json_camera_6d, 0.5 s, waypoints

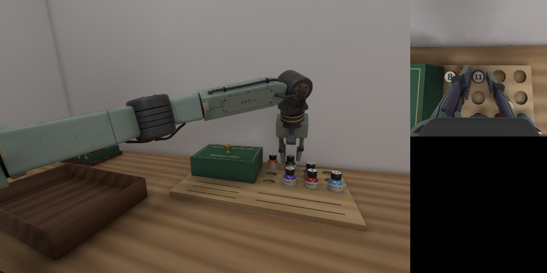R 283 60 660, 23 77 59, 91 4 -40, 33. Base. Camera 293, -6 -97 -23
{"arm": {"position": [0.283, 0.060, 0.660], "rotation": [0.333, -0.636, 0.696, 0.914, 0.037, -0.404], "gripper": 0.033}, "base": [0.000, 0.000, 0.000]}

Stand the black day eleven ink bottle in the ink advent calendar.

{"arm": {"position": [0.283, 0.060, 0.660], "rotation": [0.333, -0.636, 0.696, 0.914, 0.037, -0.404], "gripper": 0.013}, "base": [0.000, 0.000, 0.000]}
